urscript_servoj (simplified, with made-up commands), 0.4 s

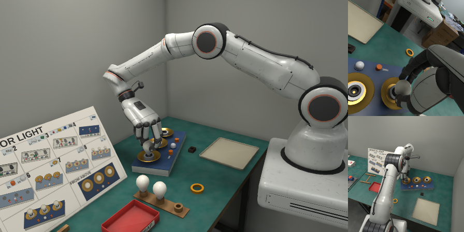R joints 3 59 58 -36 124 149, 631 -22 103, -1 -1 -100, -96 27 1, 36, tips 21 34 177, 34 91 178, 9 92 178, -15 61 79, -31 60 72. Torso joints 576. Base. Camera 151 775 594, 39 -84 -37, -91 -41 -1
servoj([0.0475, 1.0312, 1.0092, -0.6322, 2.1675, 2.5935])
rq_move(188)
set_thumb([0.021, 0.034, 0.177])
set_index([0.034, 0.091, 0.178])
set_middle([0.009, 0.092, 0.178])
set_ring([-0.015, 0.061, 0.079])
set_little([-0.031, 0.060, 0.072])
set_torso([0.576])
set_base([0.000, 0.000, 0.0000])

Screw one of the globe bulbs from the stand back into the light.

servoj([0.0407, 1.0254, 1.0155, -0.6580, 2.1638, 2.5289])
rq_move(178)
set_thumb([0.021, 0.031, 0.177])
set_index([0.033, 0.094, 0.179])
set_middle([0.009, 0.095, 0.178])
set_ring([-0.015, 0.060, 0.079])
set_base([0.000, 0.000, 0.0001])
